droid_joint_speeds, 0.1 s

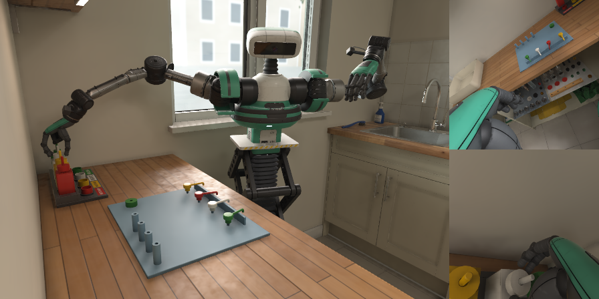R joints 53 122 -85 73 86 -46 64, 90 -858 133, 0 0 -100, -16 -99 0, 41, tips 14 18 125, 24 75 126, 6 75 125, -10 43 56, -22 42 51. L joints 107 91 -64 129 127 -84 -15, 298 237 337, 0 0 -100, -46 89 0, 96, tips 15 12 123, 21 -106 124, 4 -106 125, -13 -107 122, -28 -104 102. Torso joints 301. Base. Camera 1295 -510 438, -94 23 -26, 24 97 0

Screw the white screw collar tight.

[0.87, 0.14, -0.34, -0.19, 0.89, 0.32, -2.54, 0.55, 0.000, 0.000, 0.000, 0.000, 0.000, 0.000, 0.000, 0.000, 0.000, 0.000, 0.000, 0.000, -0.001, -0.012, 0.002, 0.01, 0.03, 0.00, 0.01, 0.02, 0.00, -0.02, 0.00, 0.000, 0.000, 0.000, 0.000, 0.000, 0.000, 0.000, 0.000, 0.000, 0.000, 0.000, 0.000, 0.000, 0.000, 0.000, 0.000, 0.000, 0.000, 0.00]
